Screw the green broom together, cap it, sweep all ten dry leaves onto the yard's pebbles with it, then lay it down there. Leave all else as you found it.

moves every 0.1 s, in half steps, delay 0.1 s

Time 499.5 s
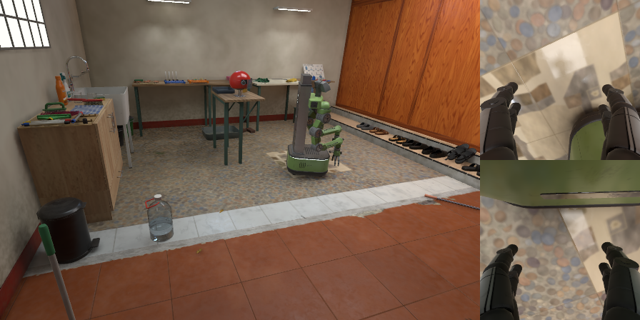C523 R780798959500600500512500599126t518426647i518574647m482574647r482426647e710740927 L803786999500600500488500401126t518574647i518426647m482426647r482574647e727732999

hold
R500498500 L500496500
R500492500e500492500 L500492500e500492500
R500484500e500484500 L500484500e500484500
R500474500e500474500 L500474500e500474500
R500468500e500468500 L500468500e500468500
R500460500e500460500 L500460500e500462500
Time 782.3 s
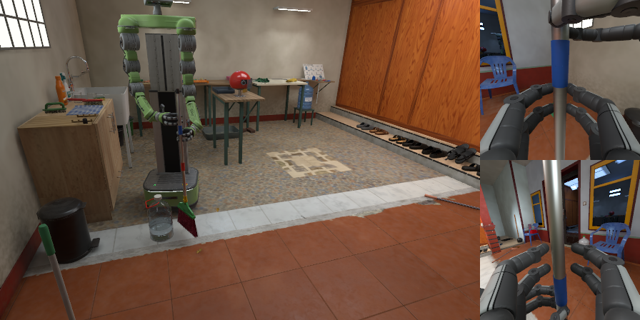C523 R408609678586497449450504414033t519476646i518525646m482525646r482476646e311577764 L410639678473502404404502527015t519515647i518484646m482485646r482516647e404580783

B469542515
B476533512
B485522508
hold
hold
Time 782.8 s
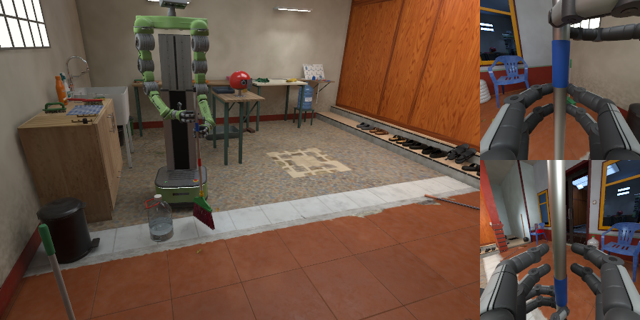C523 R429609695588497453453504412033t519476646i518525646m482525646r482476646e331577778 L432639696477502403403503523015t518515647i518484646m482485646r482515647e423580802

hold
hold
hold
hold
hold
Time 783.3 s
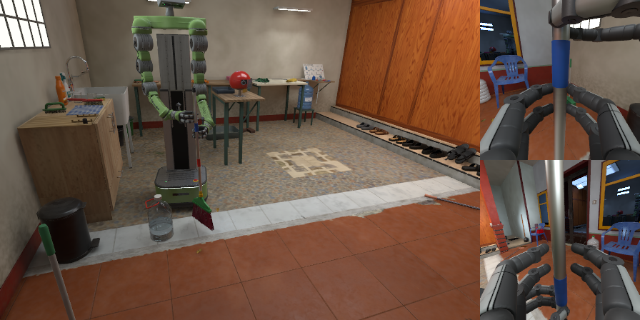C523 R428610693588497453453505412033t519476646i518525646m482525646r482476646e331577778 L431639694478503403403503523015t518515647i518484646m482485646r482515647e423580801

Lt500474487i500537476m500537478
hold
hold
hold
L499498502
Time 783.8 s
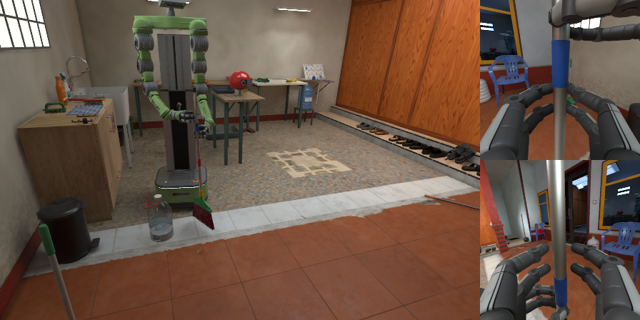C523 R428610694588497453453505412033t519476646i518525646m482525646r482476646e331577778 L431639694478503403403503523015t518515647i518484645m482485646r482515647e423580802

hold
hold
hold
Li500537477r500465480
hold
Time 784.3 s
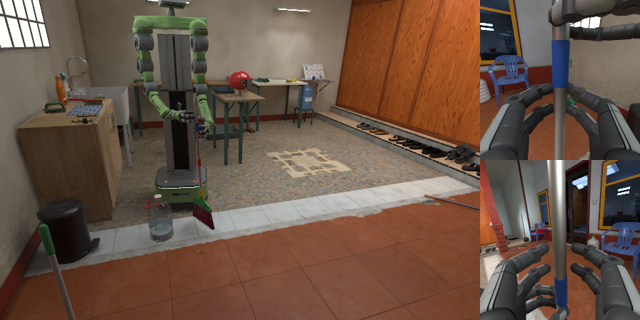C523 R428610694588497453453505412033t519476646i518525646m482525646r482476646e331577778 L431640695478503403403503523015t518515647i518484645m482485646r482515647e423580801

hold
hold
hold
hold
R499500502499500502500
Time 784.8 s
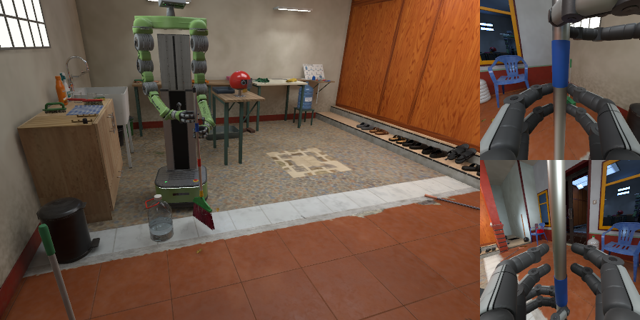C523 R428610694588497453453505412033t519476646i518525646m482525646r482476646e331577778 L431640695478503403403503523015t518515647i518484646m482485646r482515647e423580801

R498502499499500504500t500502500i500498500m500498500r500502500
R498502499t500505500i500496500m500495500r500505500
hold
Rt500505500i500496500m500495500r500505500
Rt500505500i500496500m500495500r500505500
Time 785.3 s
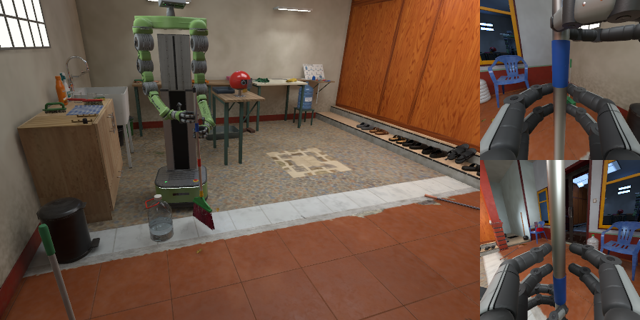C523 R428610693588499453453503412025t519480646i518522646m482521646r482480646e331576778 L431640695478503403403503523015t518515647i518484646m482485646r482515647e423580801

Rt500505500i500496500m500495500r500505500
Rt500499500i500496500m500495500r500505500
Ri500496501m500500499r500499500
Rt500507498i500494498m500492497r500508497
Rt500518493i500480491m500478490r500523489 Li499537477m499536479r499465479
